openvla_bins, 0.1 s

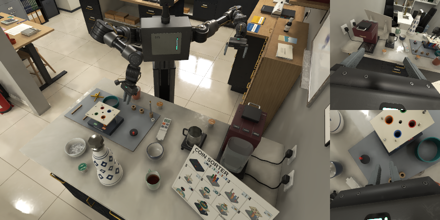R -246 -55 1261, -30 81 51, -65 -56 51, 24. L 456 -366 1313, -34 89 -31, -92 -24 32, 110. Base. Camera 1090, 0 -67 -74

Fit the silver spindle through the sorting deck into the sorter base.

137 126 128 124 110 112 56 128 128 128 128 128 128 255 128 128 128
